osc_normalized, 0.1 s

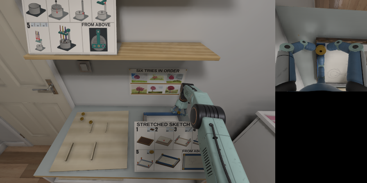R 684 -119 43, 1 0 -100, -89 46 -1, 32, tips 0 -24 132, 21 12 133, -21 12 132. Base. Camera 56 211 771, 78 1 -63, 1 -100 0

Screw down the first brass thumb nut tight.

[0.000, 0.000, 0.000, 0.001, 0.001, 0.004, 0.54, 0.000, 0.000, 0.000, 0.000, 0.000, 0.000, 0.000, 0.000, 0.000, 0.000, 0.000, 0.000]
